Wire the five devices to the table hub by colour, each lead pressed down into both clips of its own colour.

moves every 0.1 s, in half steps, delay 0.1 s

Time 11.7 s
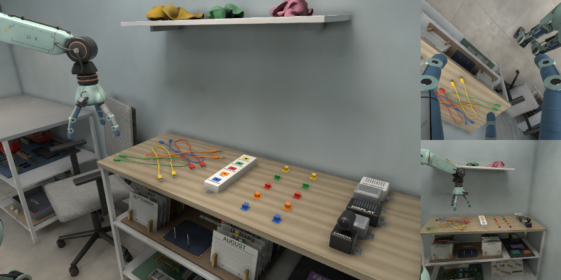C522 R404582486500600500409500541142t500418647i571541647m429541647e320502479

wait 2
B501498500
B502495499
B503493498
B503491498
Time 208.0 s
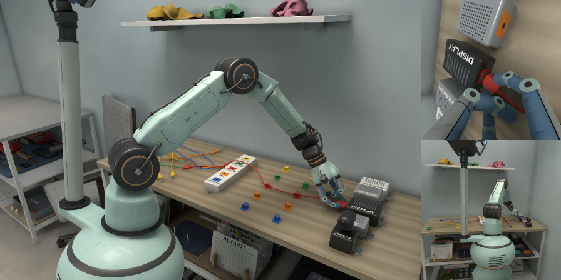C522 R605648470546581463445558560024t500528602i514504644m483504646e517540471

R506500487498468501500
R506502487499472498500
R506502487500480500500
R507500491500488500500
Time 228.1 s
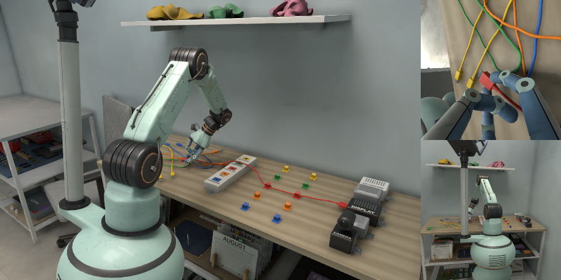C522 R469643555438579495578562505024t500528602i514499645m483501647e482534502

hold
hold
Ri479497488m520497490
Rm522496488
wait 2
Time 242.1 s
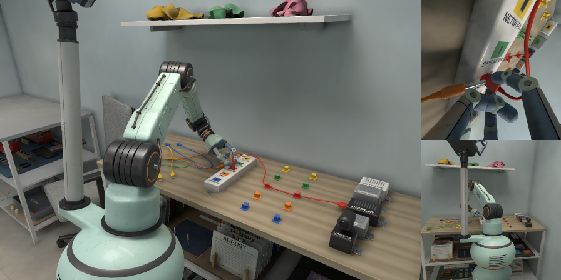C522 R517643537558556441538417458024t500528602i516500644m486508646e470546515

R498510494522500484500
R501510496517500488500
hold
hold
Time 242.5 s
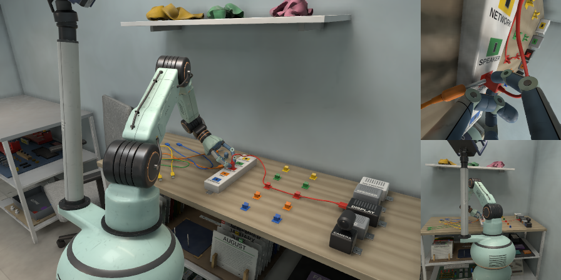C522 R517643537565558450528421445024t500528602i516500644m487509645e468542513

R502510499496500506500
R502510499489500510500
R504510501480500516500
R505510502473500520500
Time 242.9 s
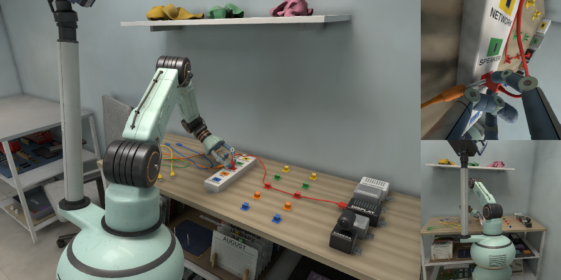C522 R516643537563558448530420447024t500528602i516500644m486509645e468542513

R505512502477500519500
R504512501484500514500
R504512499491500510500
R503512497497500503500
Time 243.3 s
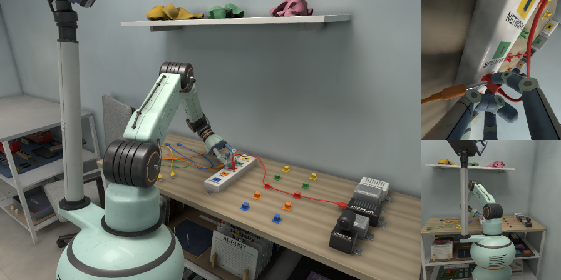C522 R517643537556556439539417460025t500528602i515501644m484507647e470548515

R501510497505500496500
R501510496512500492500
R498510494521500486500
R498508494526500482500
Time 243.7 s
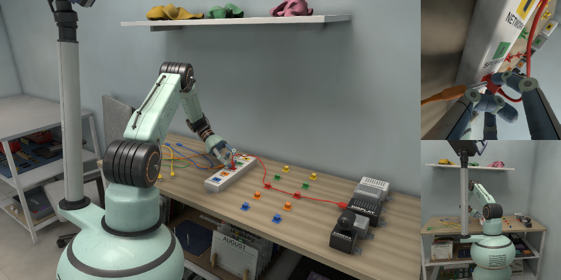C522 R517643537558556441537417458025t500528602i515501644m484508647e470547515

R498508494524500485500
R499508496518500490500
R499508496509500495500
R501508497
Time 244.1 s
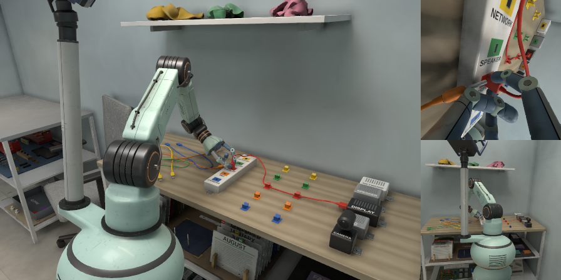C522 R517643537564558450528421445025t500528602i516500644m487509646e468542513

R502508499495500504500
R503508501489500510500
R503508501485500512500
R503508501487498511500
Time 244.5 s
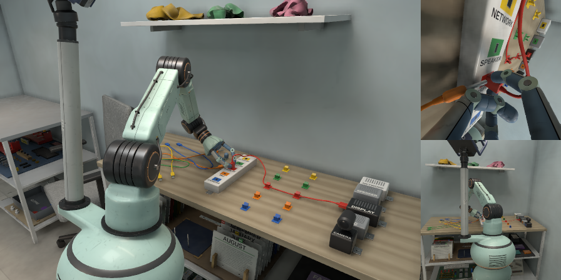C522 R517643537563558448530420447025t500528602i516500644m486509646e469543513

R502508499492498507500
R502508499497500503500
hold
hold
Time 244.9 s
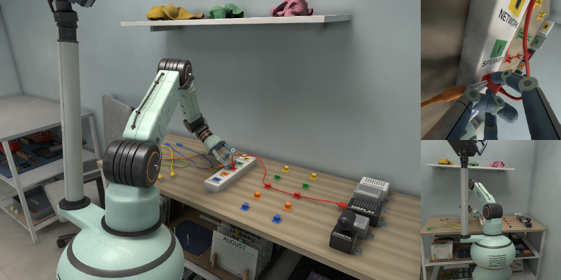C522 R517643537560557445534419453025t500528602i515500644m485508646e469545514

R501506497
R503502497
R503500497
R503500497
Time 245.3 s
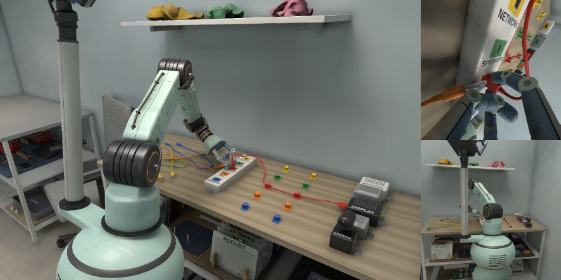C522 R517643537560557444534419453024t500528602i515499644m485507646e469544514

hold
hold
Ri496502497m504499497
Ri510506498m490506498
hold
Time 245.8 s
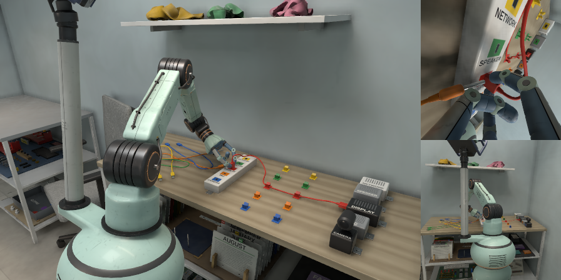C522 R517643536560557444534419453024t500528602i515498643m484505646e469544513

Ri510506498m490506498
Ri508508502m496504501
Ri501507504m501502502
Ri497506505m504500503
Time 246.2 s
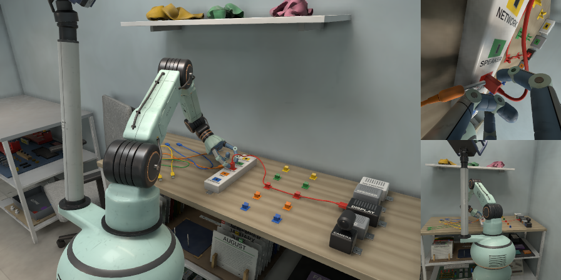C522 R517643536560557444534419453039t500528602i526505641m474512644e470544513

Ri495503503
Ri496502502
hold
Rm501500500
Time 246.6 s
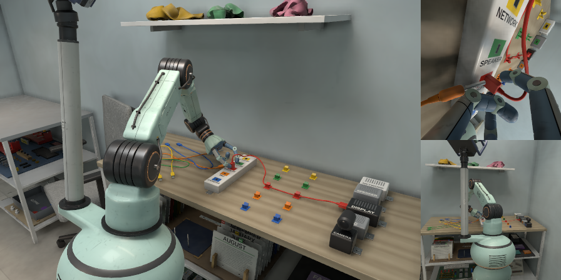C522 R517643536560557444534419453037t500528602i523512646m478512646e470544513

hold
R497496503
R486480514
R471462525
R453456534502498506500
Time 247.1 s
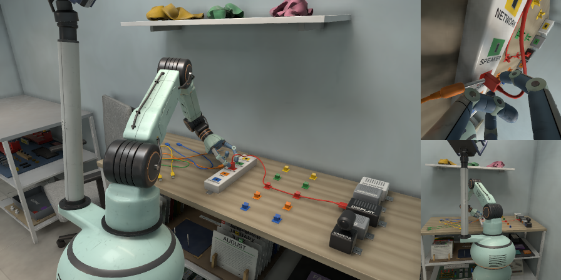C522 R516641538560557444534419453036t500528602i522512647m479512646e469543513

R437456539506496511500
R418464539512494521500
R400476540518490532500
R388478542524486543500
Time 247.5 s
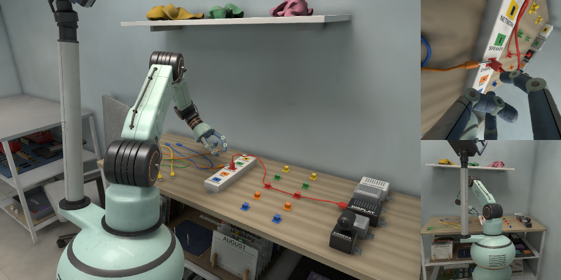C522 R502632546556565449543425450036t500528602i522512647m479512646e462537511

R382480544526484548500
R381480546527484552500
R381482546530484555500
R383484546531482557500
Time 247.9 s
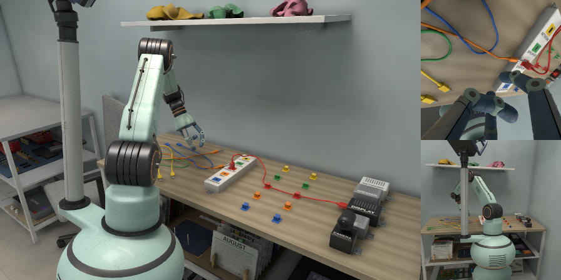C522 R476629556535588469570453446036t500528602i521512647m479512646e456526503

R381486548531482559500
R382488550531482559500
R385492551531482557500
R385494553533484556500
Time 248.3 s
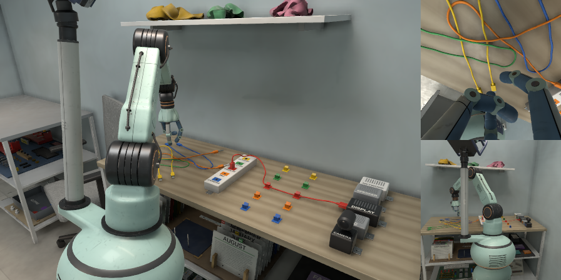C522 R449626566497600493587499451036t500528602i521512647m479512646e454519497

R387496553530484555500
R391500551528484549500
R398506549524488544500
R417522540520490538500
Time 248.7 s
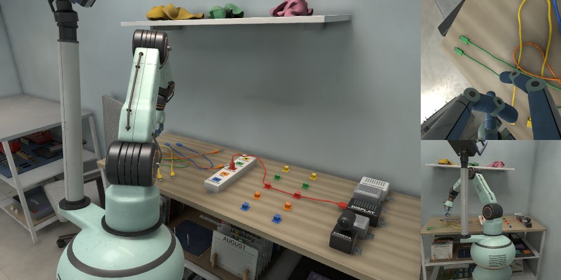C522 R423624578459591511585542467036t500528602i521512647m479512646e453521499

R436540529516492528500
R452558521511494519500
R465566515507498513500
R475566509
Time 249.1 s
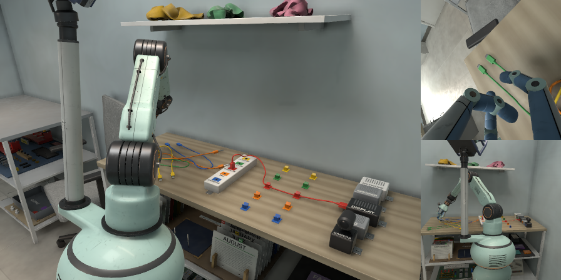C522 R407631585440578517575562478036t500528602i521512647m479512646e451529507

R485556505
R492534503
hold
hold
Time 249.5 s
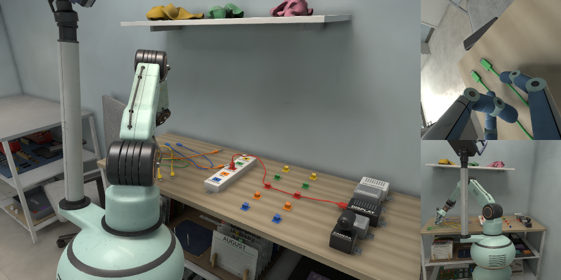C522 R403643587438577518574564479036t500528602i521512647m479512646e450537512

hold
Ri497498500m503499500
hold
hold
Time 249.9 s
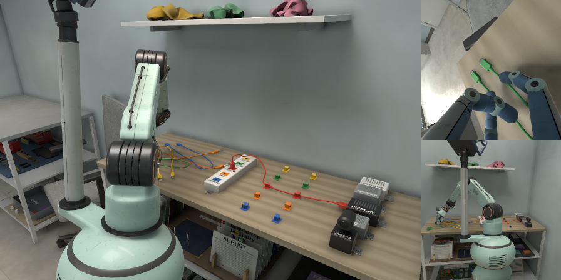C522 R403643587438577518574564479034t500528602i520511647m480512646e450537512

hold
hold
hold
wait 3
R479506505
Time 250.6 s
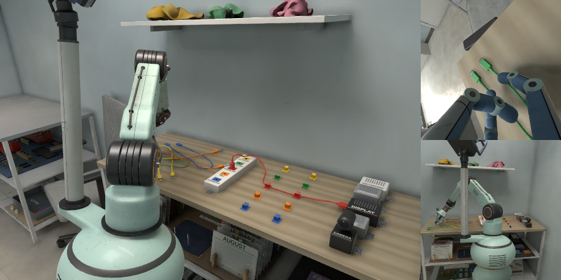C522 R403643587438577518574564479032t500528602i519510646m482511646e450537512

R459512510
R452516513
R456516513501500502500
R465520510
